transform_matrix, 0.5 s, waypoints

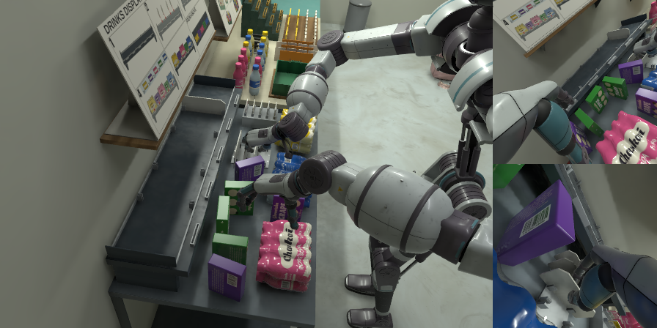R 652 -132 77, 9 -50 -86, 100 5 7, 13, tips 21 41 153, 30 75 155, 5 75 154. L 562 407 309, 1 1 -100, -94 35 0, 119, tips 21 14 152, 30 -130 154, 6 -130 154. Base. Camera 562 1095 1089, 8 -74 -67, -99 -15 5
right matrix: -0.007 0.996 0.086 0.652 0.867 0.049 -0.495 -0.132 -0.498 0.071 -0.864 0.077; gripper: 0.013; thumb: 0.021 0.041 0.153; index: 0.030 0.075 0.155; middle: 0.005 0.075 0.154
left matrix: -0.346 -0.938 0.008 0.562 -0.938 0.346 0.013 0.407 -0.015 -0.003 -1.000 0.309; gripper: 0.119; thumb: 0.021 0.014 0.152; index: 0.030 -0.130 0.154; middle: 0.006 -0.130 0.154
base: 0.000 0.000 0.000

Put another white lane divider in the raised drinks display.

right matrix: -0.007 0.996 0.088 0.652 0.867 0.050 -0.495 -0.132 -0.498 0.072 -0.864 0.077; gripper: 0.002; thumb: 0.021 0.047 0.153; index: 0.030 0.069 0.155; middle: 0.005 0.069 0.154
left matrix: -0.346 -0.938 0.008 0.562 -0.938 0.346 0.013 0.407 -0.015 -0.003 -1.000 0.308
